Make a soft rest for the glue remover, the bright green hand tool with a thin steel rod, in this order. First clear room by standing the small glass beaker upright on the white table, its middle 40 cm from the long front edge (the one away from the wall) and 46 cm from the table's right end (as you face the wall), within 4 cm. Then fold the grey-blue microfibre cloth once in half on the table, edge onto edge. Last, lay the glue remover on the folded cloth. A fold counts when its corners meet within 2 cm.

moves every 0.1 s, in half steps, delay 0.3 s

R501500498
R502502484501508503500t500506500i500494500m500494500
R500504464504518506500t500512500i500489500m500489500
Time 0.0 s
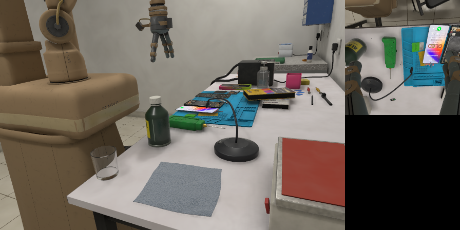C518 R490516448500600500542500591106t500437622i510562623m490562623e445438428

R500508434509532512500i500489500m500489500
R498512404514548515500t500503501i500499501m500499501
R495514384517562519500t500511502i500492502m500492502
R492514372518570521500t500500499i500498499m500498499
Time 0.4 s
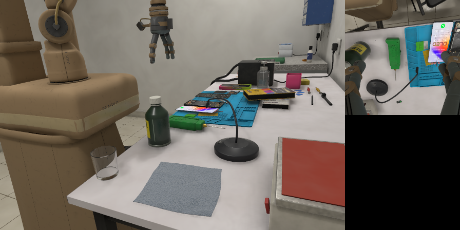C518 R490517441495600504554499584092t500446623i510553624m490553624e446438424

R483514369522574521500i500499499m500499499
R472514369526578518500t500498498i500501498m500501498
R461510372528580512500t500507500i500496500m500496500
R450506376530582506500t500519501i500486501m500486501
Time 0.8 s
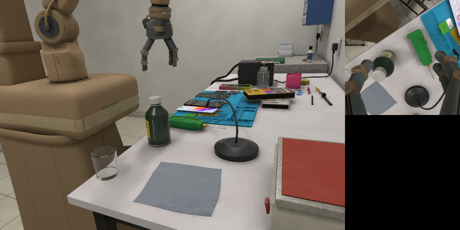C518 R487520414488596525589499546085t500450623i510549624m490549624e449439410

R441502384530584500500t500499500i500501500m500501500
R432498391529584495500i500504499m500504499
R423496399529582491500i500507499m500507499
R415494404524582485500
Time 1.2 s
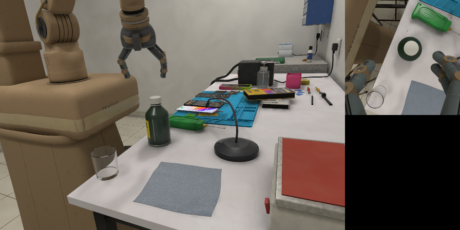C518 R477521388508586550599500485069t500460623i510543624m490543624e443442392

R414492414521580482500
R419492425519574481500
R433494438514558486500
R451496457510540491500
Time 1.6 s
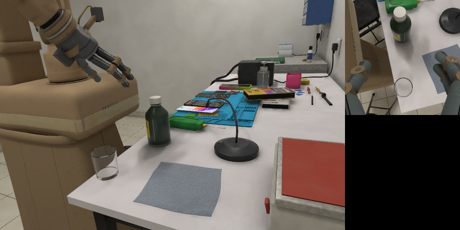C518 R460519367550572549571499429085t500450622i510549623m490549623e426445380

R474496476506524496500
R491498488501510498500
hold
hold
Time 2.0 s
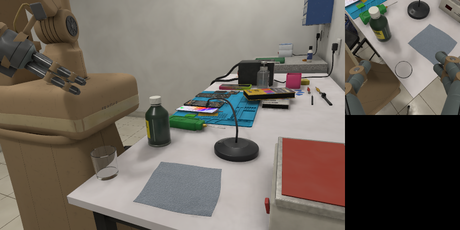C518 R449518357570563534544500410086t500449622i510549623m490549623e415447378

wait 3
R504502499
hold
R503500499
hold
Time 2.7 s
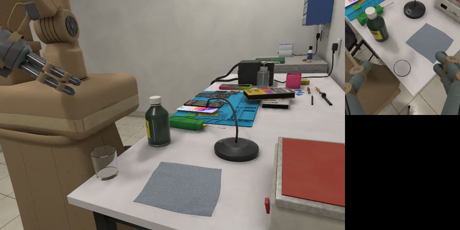C518 R449518357570563533543500410086t500449622i510549623m490549623e415447378

hold
R501502498
R501510498e500508500
R503522499e500522500
R503534499e500534500
R502546501e501542498
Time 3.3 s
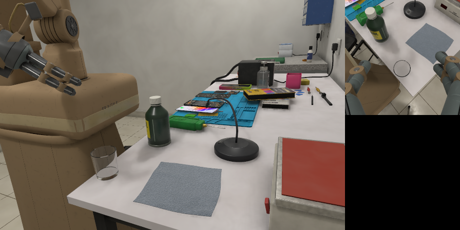C518 R449518357570563533543500410086t500449622i510549623m490549623e415448377

R500552500e499546496
R501546498e501544498
R501542498e500542500
R503540499e500540500
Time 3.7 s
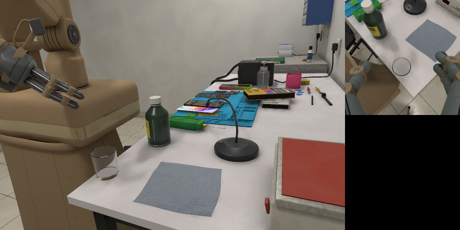C518 R449527357570563533543500410086t500449622i510549623m490549623e415457377

R503538499e500538500
R500538500e500538500
R500538500e500538500
R503538499e502538501
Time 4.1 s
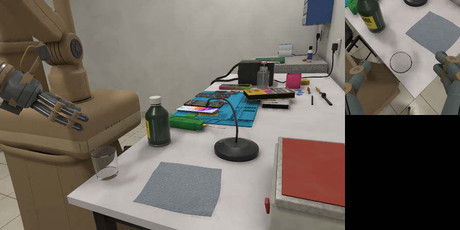C518 R449537357570563533543500410086t500449622i510549623m490549623e415466377

R503538499e502538501
R501534498e501538503
R500526500e502532507
Re501518504
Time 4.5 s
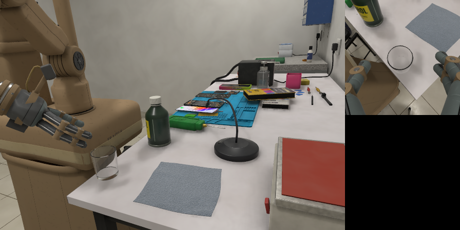C518 R449545357570563533543500410086t500449622i510549623m490549623e415475377

hold
R501502498
hold
R503502499
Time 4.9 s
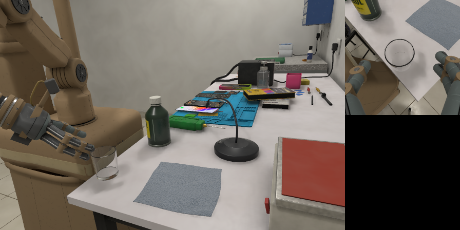C518 R449549357570563533543500410086t500449622i510549623m490549623e415479378

Rt500503500i500499500m500499500
R508512503t500506500i500495500m500495500
R516528510
R523538514
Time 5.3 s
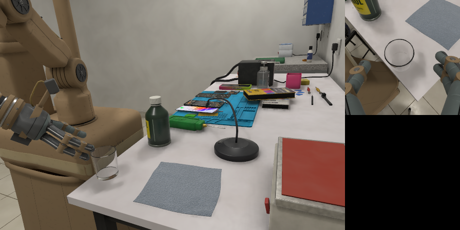C518 R449550357570563533543500410085t500450622i510549623m490549623e415479378

R526544516t500504500i500497500m500497500
R524542515t500497500i500499500m500499500
R519534513t500499500i500498500m500498500
R513520507t500507500i500492500m500492500
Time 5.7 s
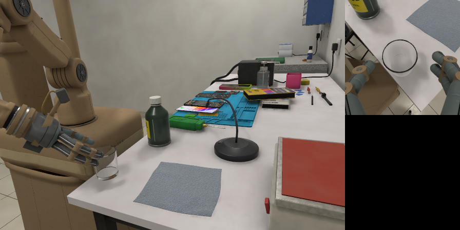C518 R454557360570563533543500410075t500455622i510545623m490545623e417481375

R504508501t500501500i500499500m500499500
Ri500501500m500501500
hold
Rt500500499i500498500m500498500
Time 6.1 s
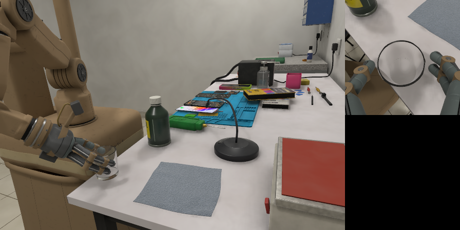C518 R456562362570563533543500410067t500458623i510540623m490540623e418483373

Rt500507500i500492500m500492500
Rt500512500i500488500m500488500
Rt500511500i500488500m500488500
Rt500508500i500488500m500488500
Rt500505500i500488500m500488500
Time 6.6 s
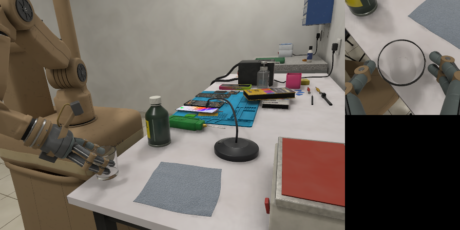C518 R456562362570563533543500410065t500459622i510538623m490538623e418483373

Rt500501500i500499500m500499500
Rt500509499i500497499m500497499
Rt500517497i500493498m500493498
Rt500519496i500489497m500489497
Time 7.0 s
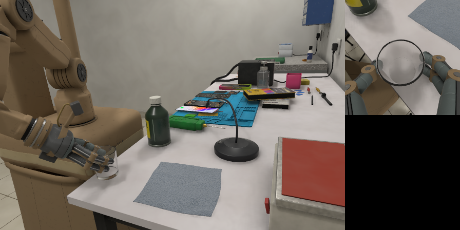C518 R456562362570563533543500410049t500465623i510528624m490528624e418483373

Rt500518496i500486497m500486497
Ri500485497
hold
hold
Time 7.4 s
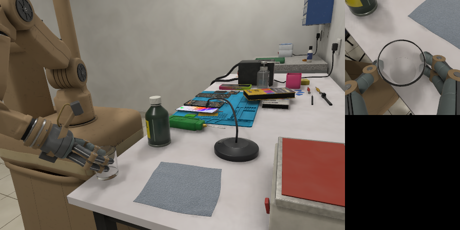C518 R456562362570563533543500410047t500468622i510530623m490529623e418483373

R509484499
R520468498
R536464500500502500500
R553464500502504501500
R575462499502508501500
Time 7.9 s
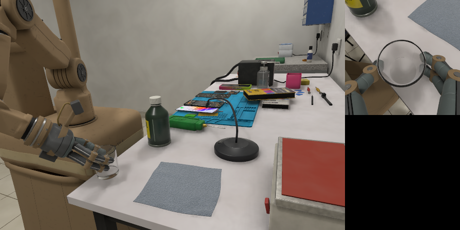C518 R457560361570563533543500410047t500468622i510529623m490529623e420481375

R596462500501512498500
R607466502499514497500
R613468504501516498500
R615470505501516498500
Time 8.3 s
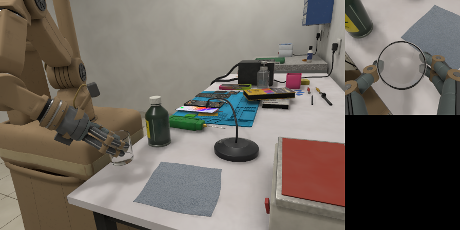C518 R474550361571563530538501407047t500468622i510529623m490529623e427476381

R614472507501516498500
R616474509501518498500
R617476512499520497500
R617480516499520497500
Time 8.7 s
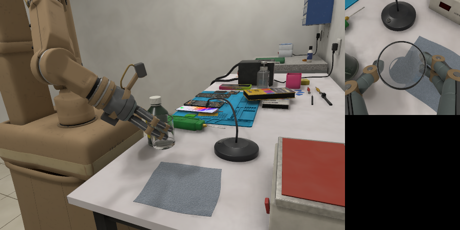C518 R496545363574564523529500404047t500468622i510529623m490529623e438474387

R615484522501520498500
R612490531501520498500
R611496539501520498500
R608502549499518497500
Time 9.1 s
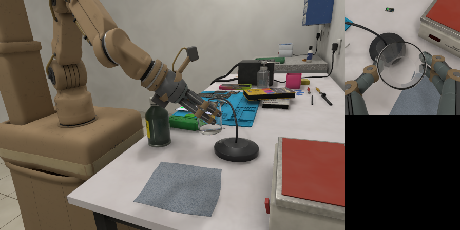C518 R522540366576564512515500401047t500468622i510529623m490529623e448477392

R601508557499518497500
R585514560501516498500
R570518559501514498500
R557520554500512500500
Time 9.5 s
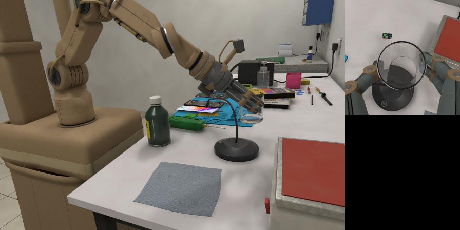C518 R546540376577564501501500400047t500468622i510529623m490529623e461483398

R550522552500510500500
R546524550499510497500
R545526554501510498500
R541530557501510498500
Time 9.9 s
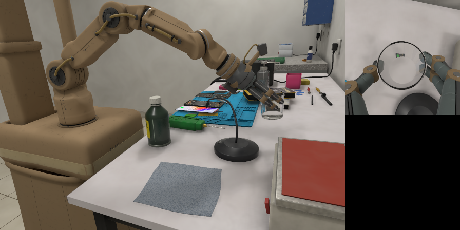C518 R561544389577564493491500400047t500468622i510529623m490529623e469491406

R536536555501508498500
R527538544501506498500
R520538533500506500500
R512536521500504500500
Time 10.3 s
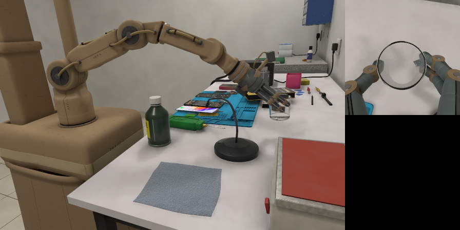C518 R571551401576563487484500401047t500468622i510529623m490529623e476504413

R506532513
R503518503
R500506500
hold
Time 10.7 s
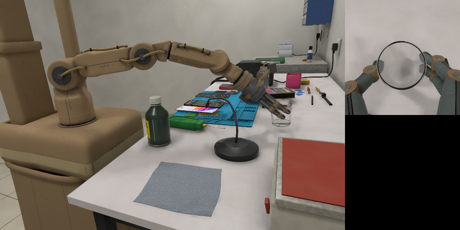C518 R574559408576563485480500402047t500468622i510529623m490529623e479516417

hold
hold
hold
R497498497
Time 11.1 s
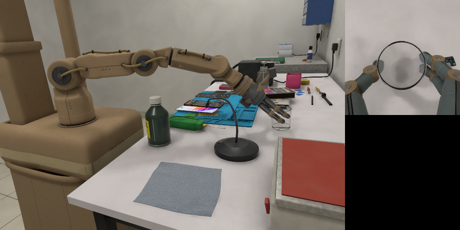C518 R575561408576563485481500402047t500468622i510529623m490529623e479517417

hold
hold
R498498499
hold
hold
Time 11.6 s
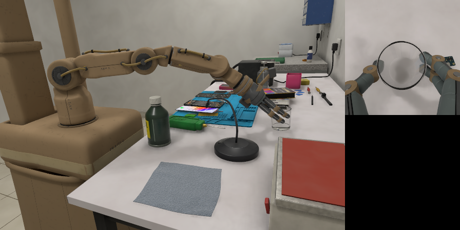C518 R575561408576563485481500402047t500468622i510529623m490529623e479516417

R499500497
R499506497
R499510497
R498508499
R498508499
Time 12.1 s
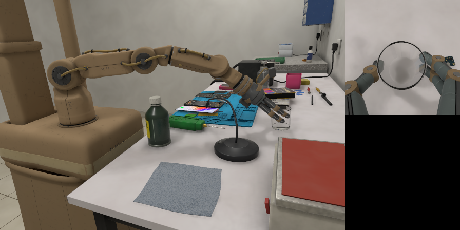C518 R575561408576563485481500402047t500468622i510529623m490529623e479516417

R498508499
R499498497
hold
hold
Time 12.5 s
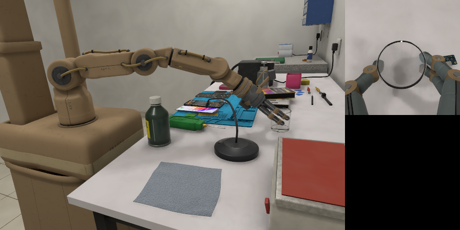C518 R575562408576563485481500402047t500468622i510529623m490529623e479517417

hold
hold
hold
Rt500513497i500490498m500489498
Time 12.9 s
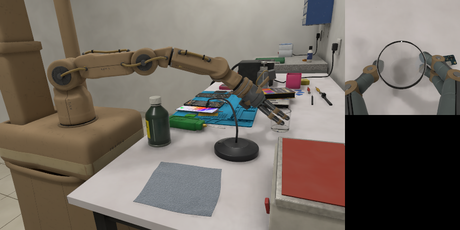C518 R574562408576563485481500402047t500468622i510529623m490529623e479516417

Rt500504500i500497500m500496500
Rt500499500i500501500m500501500
Rt500499500
Rt500499500i500502500m500502500
Rt500498500i500502500m500502500
Rt500495500i500507500m500507500
Rt500489500i500512500m500512500
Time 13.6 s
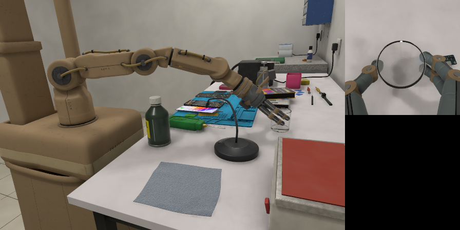C518 R574562408576563485481500402050t500466622i510530623m490531623e479516417

Rt500492500m500510500
hold
hold
hold
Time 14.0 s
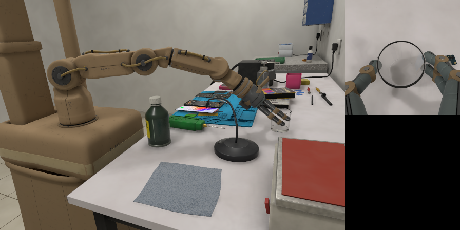C518 R575562408576563485481500402065t500459622i510538624m490538623e479516417

hold
R500498500
R498496499
R489488500
R478476501
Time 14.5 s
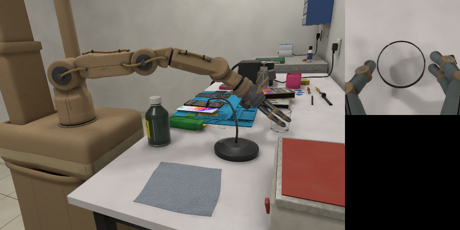C518 R575562408576563485481500402072t500456622i510543623m490542623e479517417

R468466506
R461460508
R459460507
R464466506
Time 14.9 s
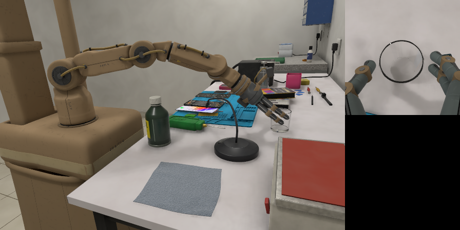C518 R572558409576563485481500402072t500456622i510543623m490542623e477505417

R478480503
hold
hold
hold
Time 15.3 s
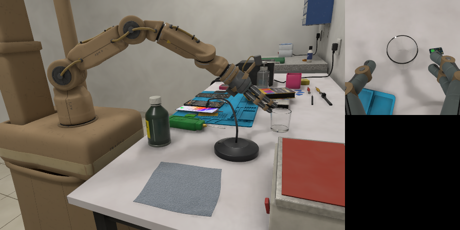C518 R564550411576563485481500402072t500456622i510543623m490542623e471493418

hold
hold
R486488493501504503500t500507500i500495500m500495500
R473474486501508503500t500513500i500490500m500489500
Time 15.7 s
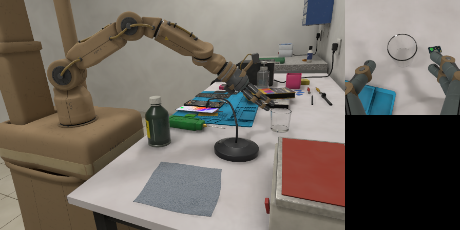C518 R563550411576563485481500402072t500456622i510543623m490542623e471493418

R468466472502516507500i500489500m500488500
R463466455504524512500i500489500m500488500
R451466434507536517500t500504500i500488500m500488500
R439466419511546523500t500507500i500488500m500488500
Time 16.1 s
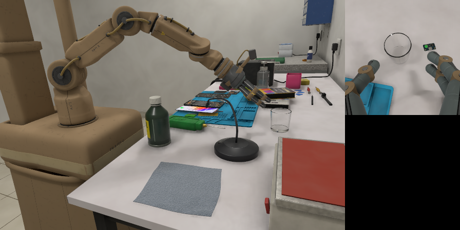C518 R558545406572566479472500404052t500467622i510534623m490533623e468487417

R426476415516556527500t500512500i500488500m500488500
R417488416518562528500t500512500i500494500m500495500
R412502420523566525500t500505500i500494500m500495500
R405512426526568524500t500505500i500496500
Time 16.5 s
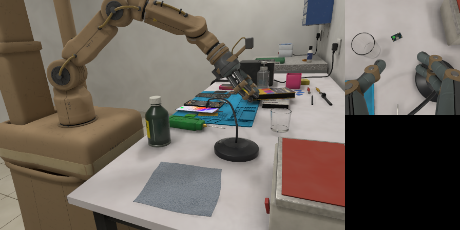C518 R545539391553578466444501417034t500474622i510522624m490521623e464482414

R401520431529568521500t500505499i500495499m500495499
R399528437530568517500t500503500i500498500m500498500
R396534440531568513500
R395538442533566509500
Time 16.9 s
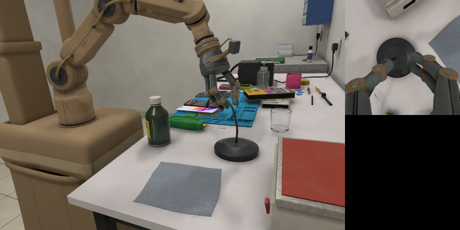C518 R524541375520591465411502455020t500482622i510517623m490516623e462481407

R394540446532562505500
R395542448530558500500
R405542456524548498500
R422540464518538498500
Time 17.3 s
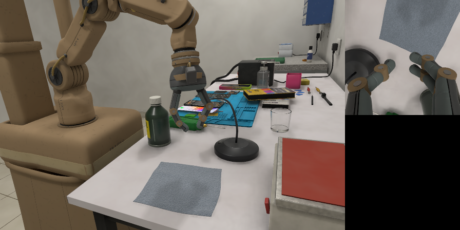C518 R501550363501599484400502502018t500483622i510516624m490516623e456479397

R447538475511526500500
R467532484506514500500
R484520492
hold
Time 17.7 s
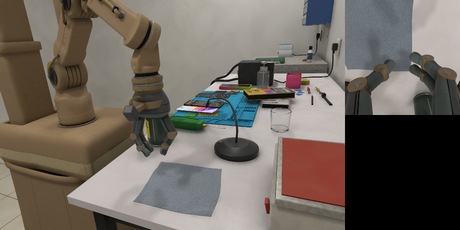C518 R484558356501600499405502531018t500483622i510516624m490516623e449478390

hold
hold
R501500498500502500500
R501502498
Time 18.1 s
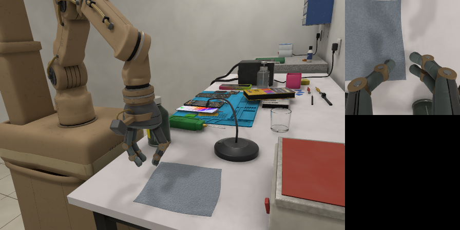C518 R482561355501600500406501533018t500483622i510516624m490516623e449479388

R503514499
R503522499
R503520499
R503512499
